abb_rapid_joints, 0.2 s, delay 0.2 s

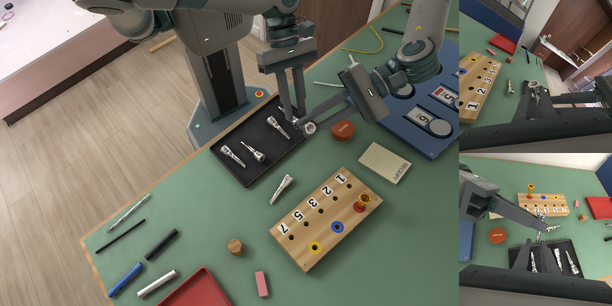R joints 134 9 -116 114 -88 72 -76, 582 -12 133, 54 -16 -83, -11 -99 12, 24. L joints 97 35 -96 87 -22 51 -28, 636 -21 145, -16 -91 -39, -74 -15 65, 20. Torso joints 545. Camera 944 -270 735, -50 9 -86, 45 88 -17
T_ROB_R: MoveAbsJ [133.8,8.5,-116.0,114.4,-87.8,72.3,-75.9], vmax, fine, tool0;
T_ROB_R: g_MoveTo 24.2;
T_ROB_L: MoveAbsJ [97.3,34.7,-96.1,86.8,-22.2,51.2,-27.9], vmax, fine, tool0;
T_ROB_L: g_MoveTo 19.9;
Set_torso [544.9];

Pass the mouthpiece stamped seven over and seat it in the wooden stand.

T_ROB_R: MoveAbsJ [130.8,11.2,-112.0,114.0,-77.5,71.0,-84.3], vmax, fine, tool0;
T_ROB_L: MoveAbsJ [97.4,26.8,-97.0,78.8,-26.6,45.1,-36.7], vmax, fine, tool0;
T_ROB_L: g_MoveTo 0.0;
